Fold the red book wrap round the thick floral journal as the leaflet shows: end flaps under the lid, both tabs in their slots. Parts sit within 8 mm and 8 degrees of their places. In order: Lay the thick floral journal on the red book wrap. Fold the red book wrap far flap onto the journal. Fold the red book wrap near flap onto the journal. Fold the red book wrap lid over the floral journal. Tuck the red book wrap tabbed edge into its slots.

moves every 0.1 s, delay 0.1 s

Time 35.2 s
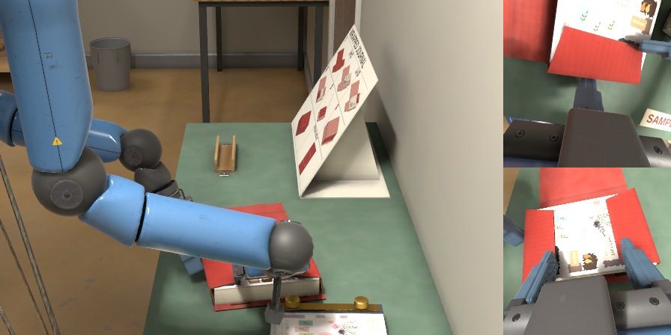C525 R503690546488563577599499516088e437620491 L473695553538590481517473405000e375620579

hold
hold
R500504500
R500502500
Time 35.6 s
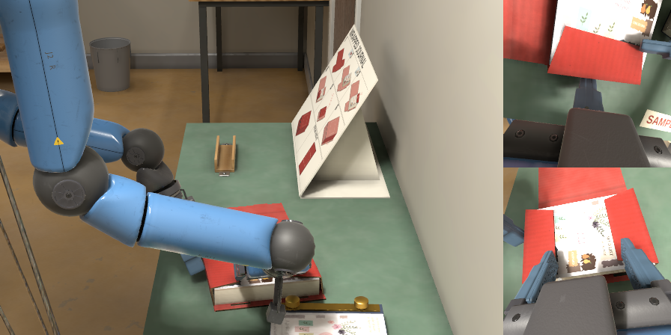C525 R503690546488563577599499516088e438620492 L473695553538591481517473405000e376620579

hold
hold
R498504500
R498506500499500501500 L501498502500500499510
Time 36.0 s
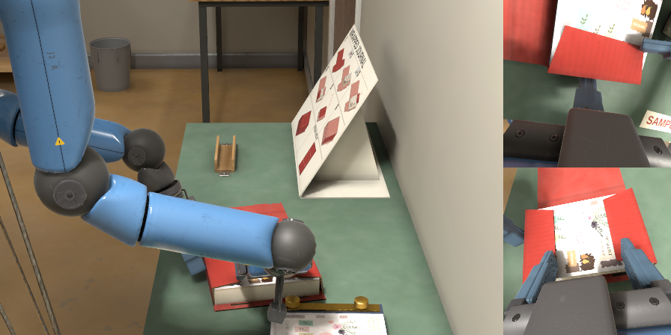C525 R504689546488564576599499516088e438620492 L474695553538591481517473405000e376620579

R498507500 L493495509500500500507
L485491518501500500520
L487489531503500500500
L493489542504500501530
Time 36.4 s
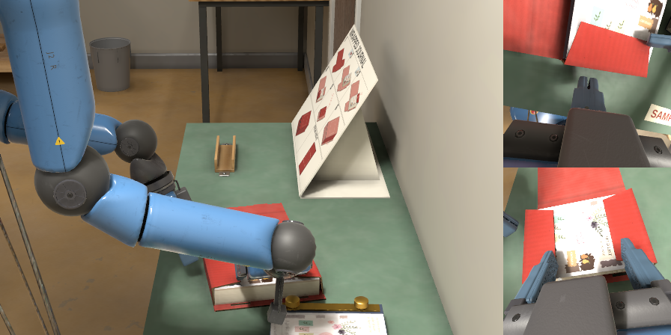C525 R504690546489563577599499516088e438620492 L469692559538591482517474405004e371620580

L501490547504500501500
L507492548505499500529
L514495547505499498500
L520498545504499497507
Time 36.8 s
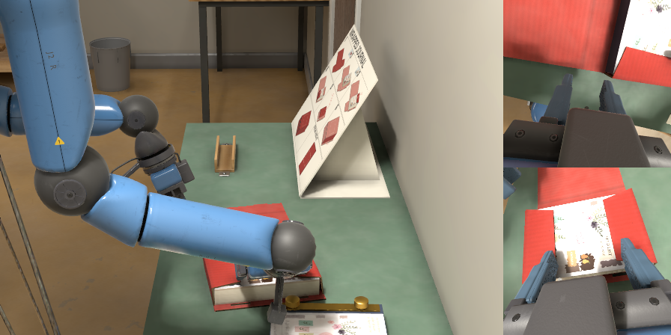C525 R504690546489563577599499516088e438620492 L470688580539591488517480404040e369620579

L524499544503499497500
L525500544503499497508
L524500544503500497500
L524500543503499497505
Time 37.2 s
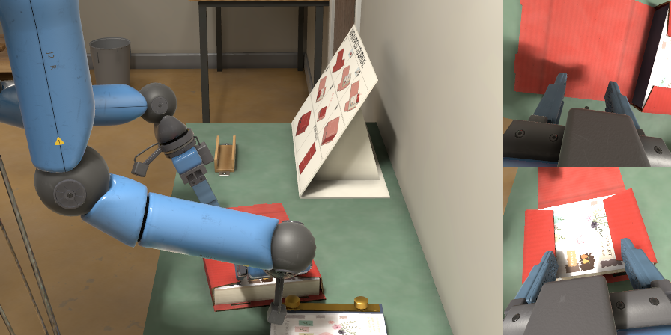C525 R504690546489563577599499516088e438620492 L480688599543590492517483403054e378620581

L523503542504499498500
L520509539504499498500
L512518526504499499500
L504526512504500500500
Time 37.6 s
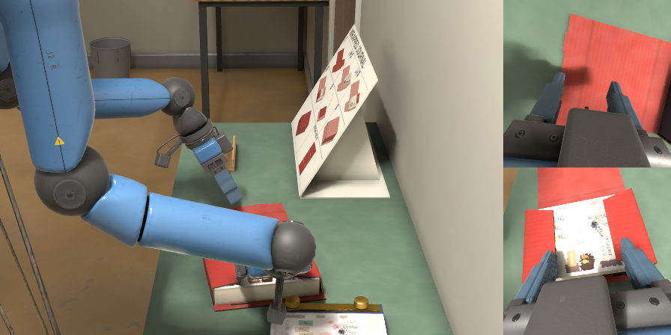C525 R504690546489563577599499516088e438620492 L489690617547588497518487402059e390618587

L501523504
L500515501
L500507499
L500503499
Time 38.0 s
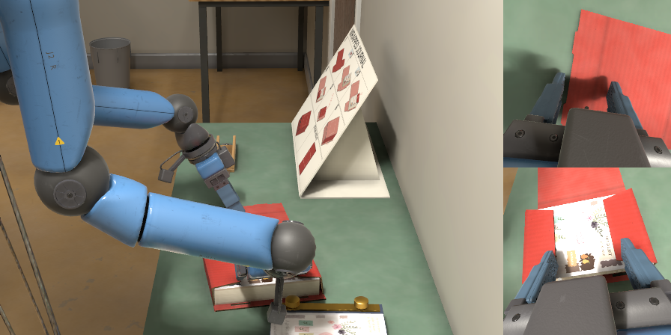C525 R504690546489563577599499516088e438620492 L489699618547589499517490402059e395617589

L501501500
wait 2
L502501497501500500500
L502501495502500501500
L502501494
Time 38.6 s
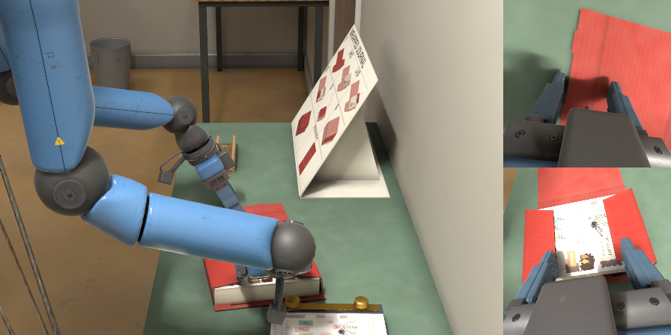C525 R504690546489563577599499516088e438620492 L490699618547588500517490402059e394617589

L502501495500500500500
L502500496
L502499496
L502497496498500500500
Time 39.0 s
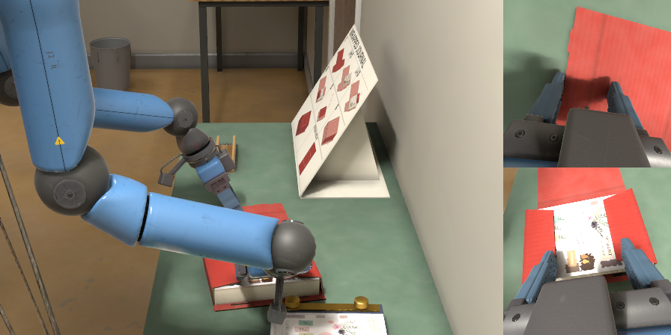C525 R504690546488563577599499516088e438620492 L490699617546589501518492402060e394618588

L502495496497500500500
L502492496496500499500
L502488496494500499500
L502482496489500498500
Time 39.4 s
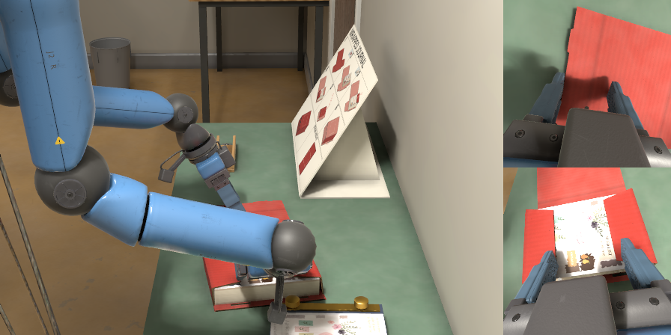C525 R504690546488563577599499516088e438620492 L490697617546589500518490402061e393618588

L502475495485501497500
L502466493482501496500
L503459489481500496500
L505456484481500497500
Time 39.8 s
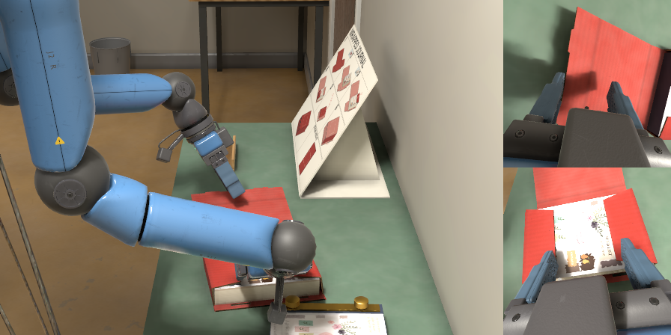C525 R504690546488563577599499516088e438620492 L490685616549585483517471406060e392618589

L506455478483501497500
L507457472485501497500
L507463473487500497500
L502483500494500498500
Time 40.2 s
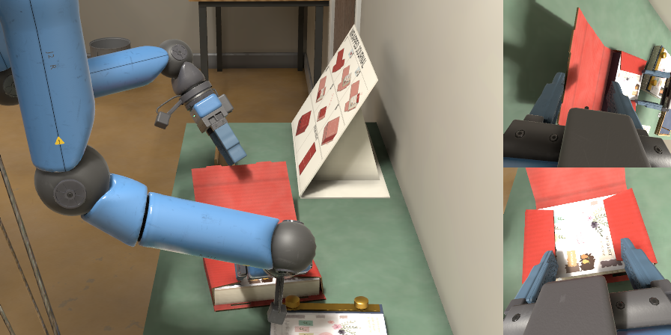C525 R504690546488563577599499516088e438620492 L491666608553577464516449415060e391618590

L496506531502501500460
L493521545505501501460
L493529544506500501460
L494537535507500502500
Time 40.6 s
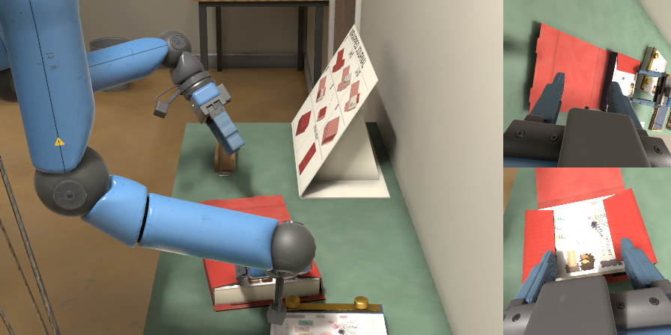C525 R504690545489563577599499516088e438620492 L490667619553577463515449415059e394617595

L496542527508500502460
L498543516507499501460
L499542507505499501500
L501540501504500501500
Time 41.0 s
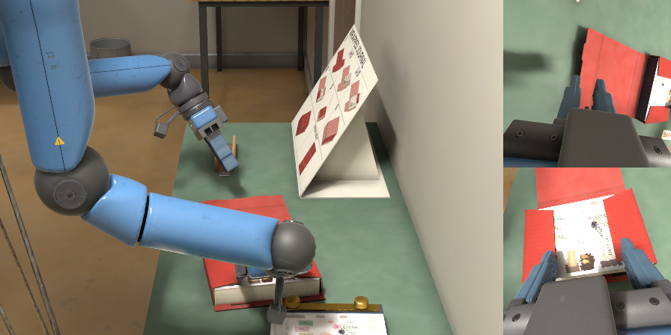C525 R504690546489563577599499516088e438620492 L488685629552581471516458411019e398615599

L502535497503500501500
L501520497
L500507499
hold
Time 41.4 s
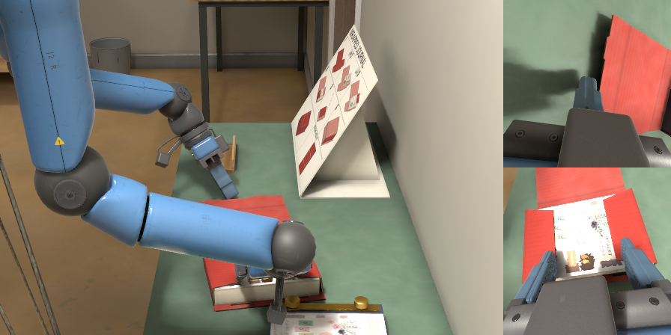C525 R504690546489563577599499516088e438620492 L488697628551582474516461409000e401613601

hold
hold
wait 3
L503501501
hold
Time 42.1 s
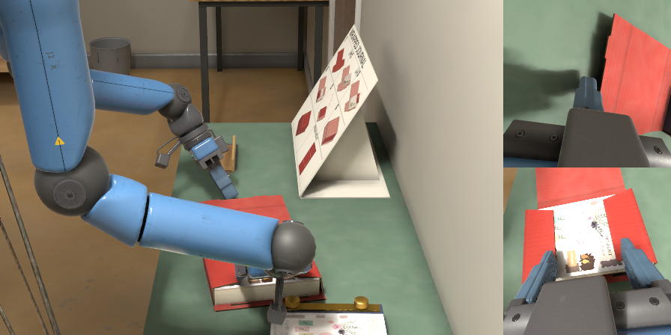C525 R504690546489563577599499516088e438620492 L488697628551582474516461409000e401613601

hold
L501501500
hold
L501501500
L502503497499500500500
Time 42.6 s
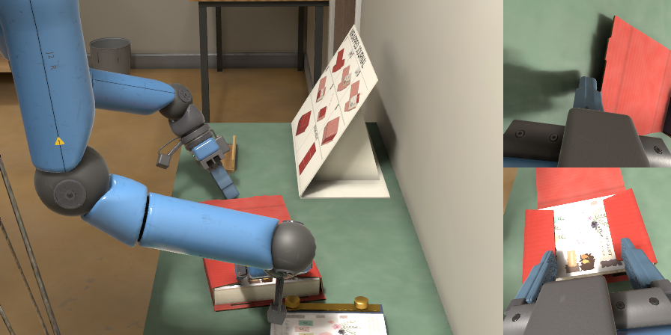C525 R504690546489563577599499516088e438620492 L488698629551582474516461409000e402613601

L504503493498500500500
L504494492493500499500
L503483493487500497500
L502475493485500497500
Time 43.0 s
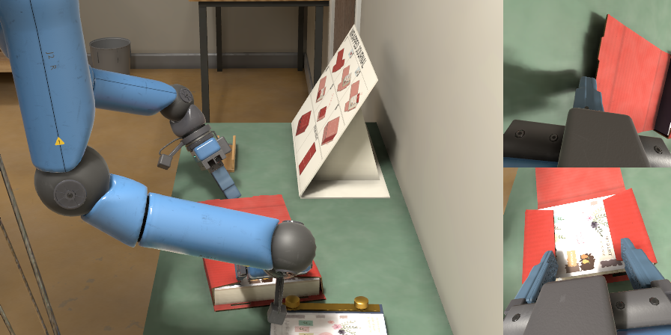C525 R504690546489563577599499516088e438620492 L489696626552579468516454413000e403613602

L503471489484501497540
L503468484485501498540
L505466481486500498540
L505468479489500498540
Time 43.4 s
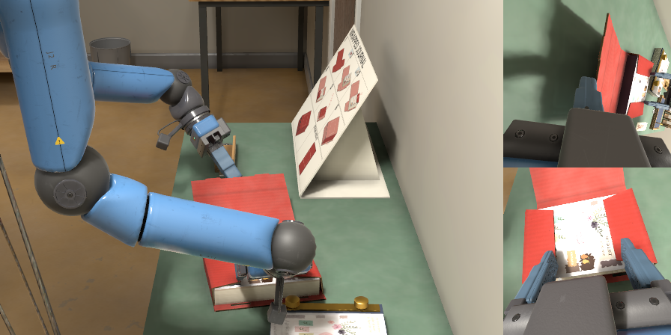C525 R504690546488563577599499516088e438620492 L490682621555567450513435425000e401613603

L505472479492500498540
L505479476495500499540
L506485473498500500540
L507494471500500500540
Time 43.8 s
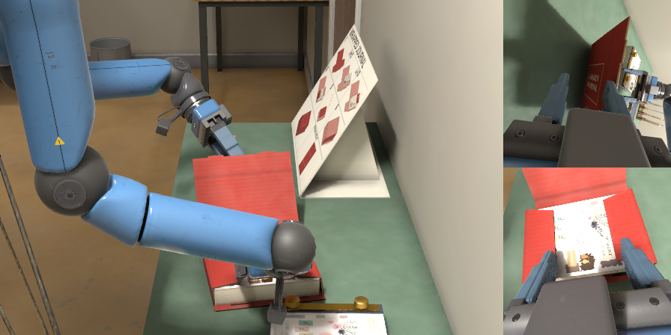C525 R504690546488563577599499516088e438620492 L492671611556561444512427433055e397615598

L507502470500500500532
L507512469498500500500
L507521469496500499500
L507527469495500499500
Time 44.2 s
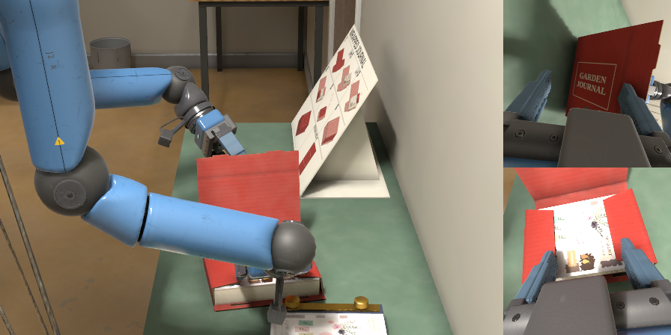C525 R504690546489563577599499516088e438620492 L494673597556560443512426434094e395617592

L506530470494500499500
L505531473495501499500
L506525475496500499500
L506516476498500500500
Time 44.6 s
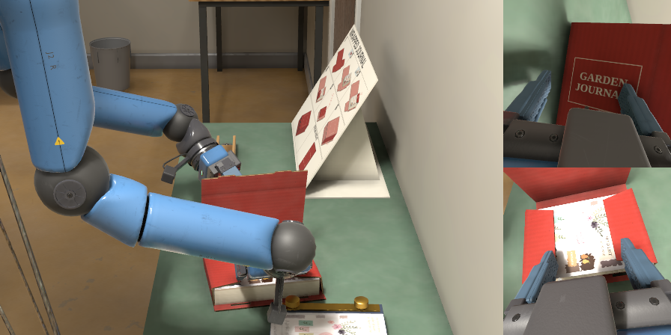C525 R504690546489563577599499516088e438620492 L496685584557553438510420441094e399616591

L505508476
L505501478501500500500
L505497480502500500500
L504494482504500501500
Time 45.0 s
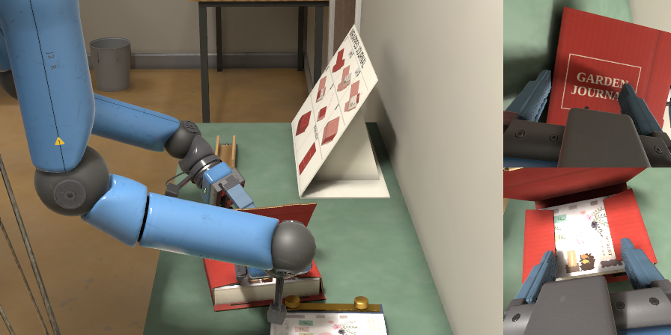C525 R504690546488563577599499516088e438620492 L498688573557554438510420440094e399616588

L504493482505500501500
L504495484507501502500
R498506501 L504498485509501502500
R498503501500499501500 L503501489511500502500
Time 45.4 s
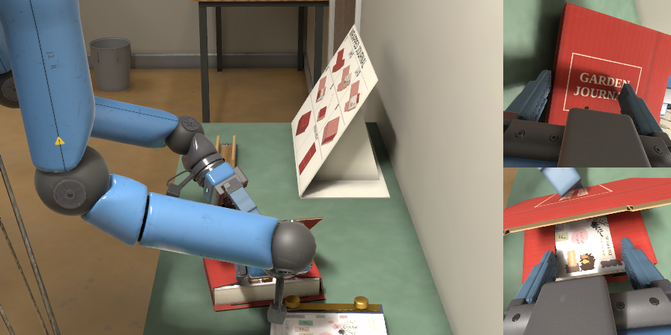C525 R504690546488563577599499516088e438620492 L499686568556561444512427432094e396617585

R498499501502499502500 L502503493512500502500
R499495500504499502500 L502503496512500502500
R500493499505500501460 L501503499511500502500
R500494496503500501460 L501502500508501502500
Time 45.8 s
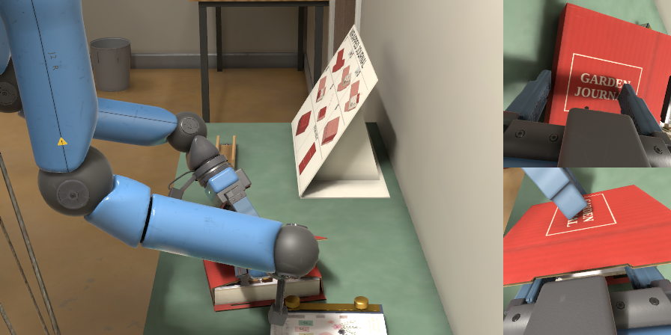C525 R503688545486559580598500517088e439620492 L500687565554573457514442420094e393618582

R500495492500500500460 L501501499505502503500
R502495483495500498500 L501502499504502504500
R505495473490500496460 L501503498505502504500
R506493466486500495460 L500504497508502505500
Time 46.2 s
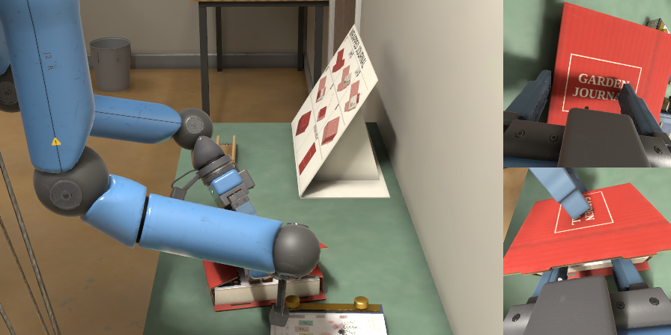C525 R504685540487562578599499517051e438620491 L500688565549579462515450415094e395618581

R506493464483501493460 L501505496511501505500
R505493470482501492460 L501505496512501505500
R502492479483501492500 L500505497511501506500
R493496492484504492500 L500504498508501505500
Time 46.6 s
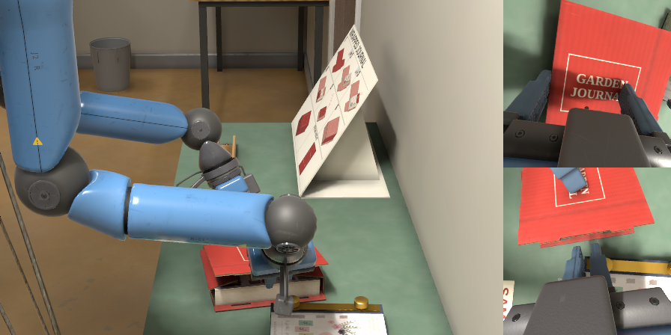C525 R506682525497582558598492517000e429620491 L500690564541588476516467407094e399617579

R484502503486508493500 L500502499504501504500
R487502505492507495500 L500501500502501503500
hold
hold
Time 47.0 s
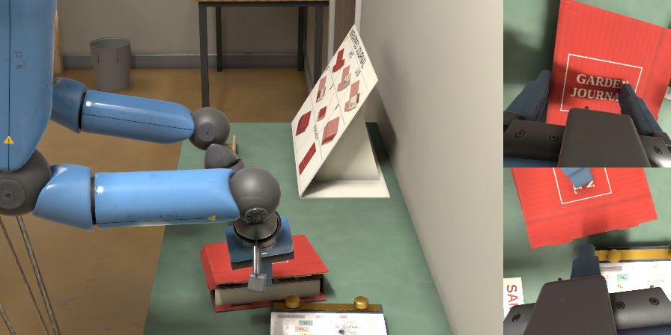C525 R502682526508589546599486510000e419619489 L500690564537590478517471406094e402616578

hold
hold
hold
R500500500
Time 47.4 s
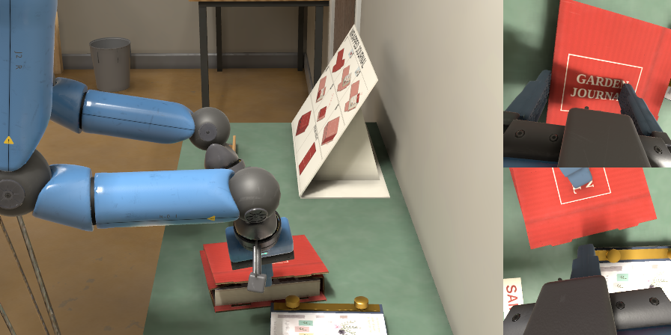C525 R502682526508588546599486510000e419619489 L500690563536591479516471406094e402616578

hold
hold
R492509506493500499500 L500501496502500500500
R485518511486500498500 L501502493504500500500
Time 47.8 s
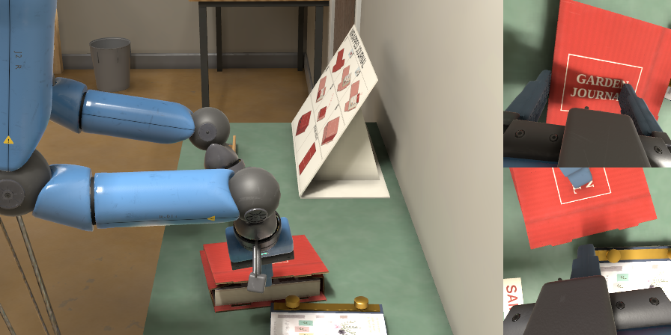C525 R502683526508589545599486510000e419619489 L500690563537591479517471406094e402616578

R489520503486499498500 L501502493506500501500
R498519493490500498500 L500502495508500502500
R501521493493500499500 L500502496507500502500
R501523496495500500500 L500503499506500501500
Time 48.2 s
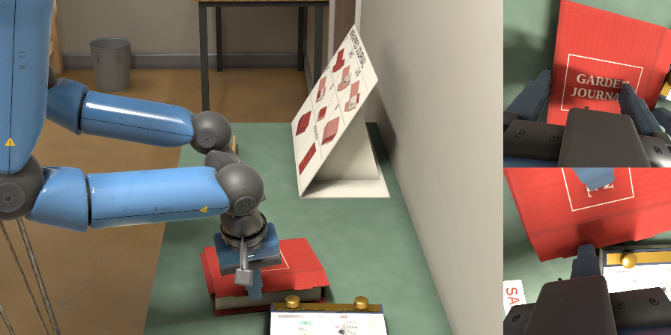C525 R498691527511595528598485513000e418619485 L501690560536592486517479404094e403615576

R500523499496500500500 L501504500505500501500
R500521500497500500500 L501504500
R500518500 L501505499502500501500
R500518501
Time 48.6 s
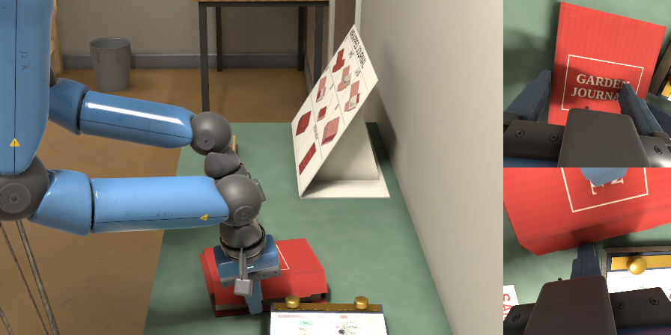C525 R498699526511597523598485514000e420619486 L500690560535593490517484403094e404615575

R502505504 L501504500500500501500
R501500505 L501503500499500500500
R500499507500500500500 L501502500498499499500
R500498509 L501501501497499499500
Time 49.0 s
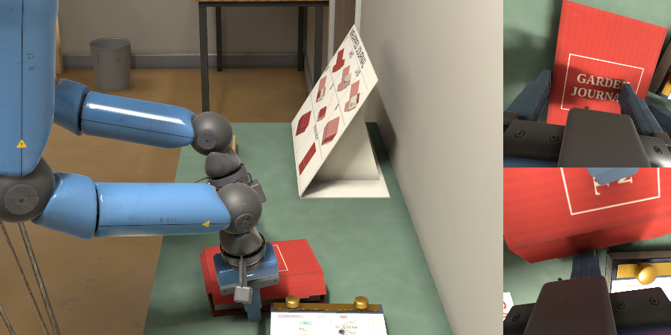C525 R498700527511597522598486514000e421619485 L500690560535593488516482403094e403615576

R500497511 L501501501497499500500
R500497511 L501501500498499500500
R500496511
R500496510 L500502498499499500500
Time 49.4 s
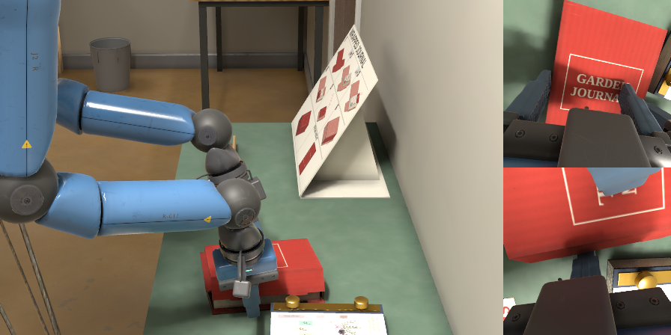C525 R497700531511597521598486514000e422619485 L501690561536592484516477404094e403616577

R500496508
hold
L499504499
hold
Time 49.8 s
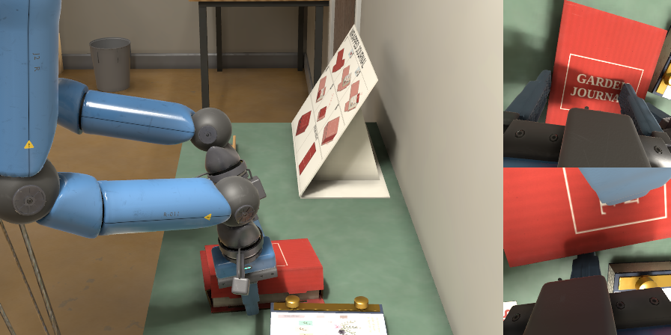C525 R497700532511597521598486514000e423619485 L501689561536592483515477404094e402616577

L499504498501499501500
R499497501501503500500 L499505497502501501500
R497498498501505500500 L499505496504503501500
R497497498502504500500 L499506495505503501500
R499496498 L499506495505501501500
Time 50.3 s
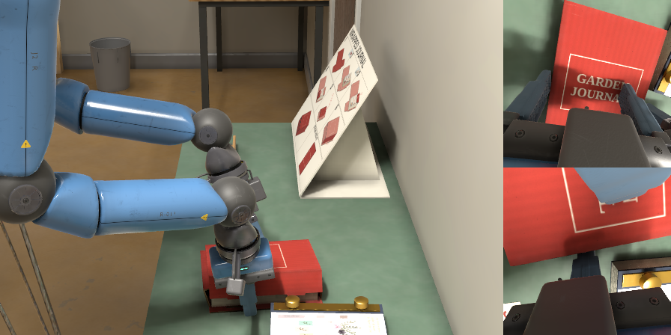C525 R496701531512597521599486510000e421619484 L501689560535592484512479403094e403615577

hold
L499505497503499501500
hold
hold
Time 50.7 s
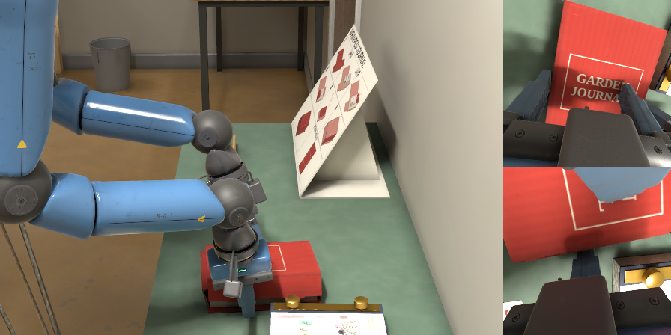C525 R496700530512597521599486509000e420619484 L501690559535593486511481402094e403615576

hold
L500506497504499501500
R501496502 L500506496506499501500
L500507496507499501500
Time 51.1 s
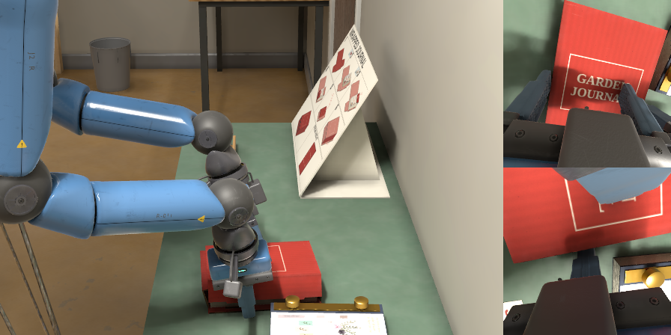C525 R496701530512597521599486509000e420619484 L501690559535593488511483402094e404615575

L500508496507499502500
R502495502 L499508497507499502500
L499507498
L500506498503499501500
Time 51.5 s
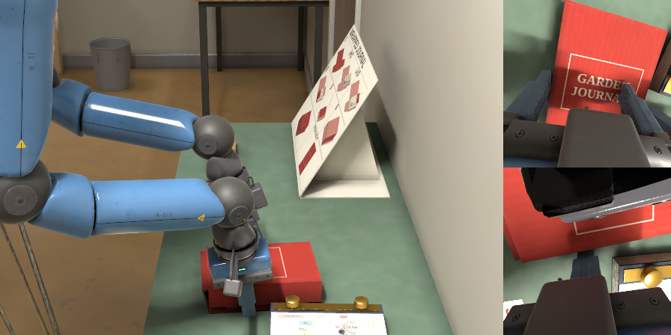C525 R496699530512597522599486509000e420619484 L501691558534594494511490401094e405614574

L500505499
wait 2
R501500502
R501500503 L500505498
R501500504
